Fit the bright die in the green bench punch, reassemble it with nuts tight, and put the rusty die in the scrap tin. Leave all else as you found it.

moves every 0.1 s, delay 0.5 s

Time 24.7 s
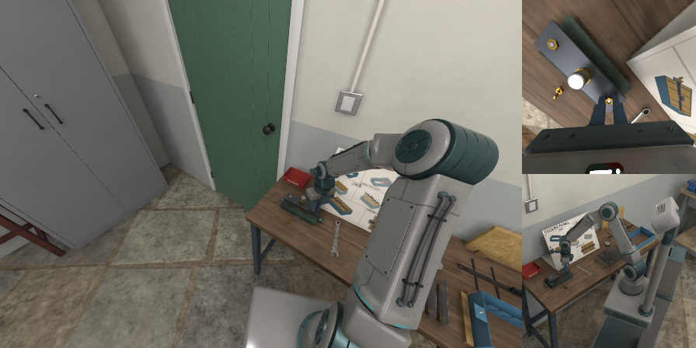C542 R562662369500600500592500539012e572542306

R500500500500442500500
R500500500500441501500
R500500500500441501500e526516497
R500500500501442501500
R500499500501442501500
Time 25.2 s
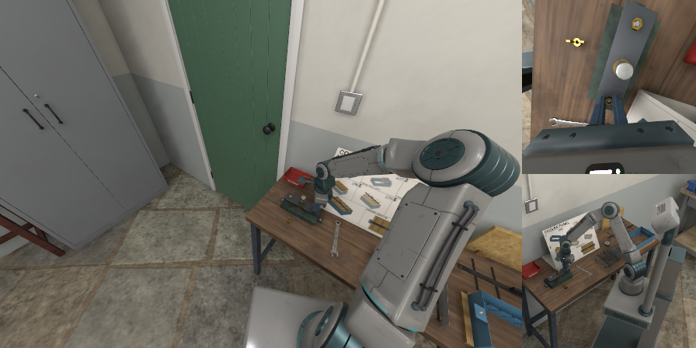C542 R562662369500600500512500599012e583546305

R500499500500442500500
R500499500500441500500e521519498
R500499499500441501500
R500499499501445501500
R500499500501462500500
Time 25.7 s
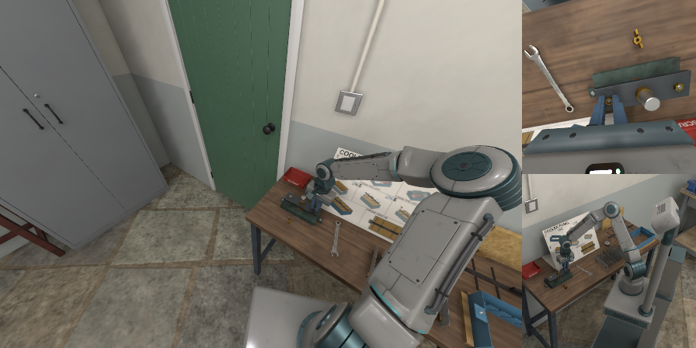C542 R562662369500600500420500560012e595554304

R500499500500481500510
hold
hold
R500501499500500500500
hold
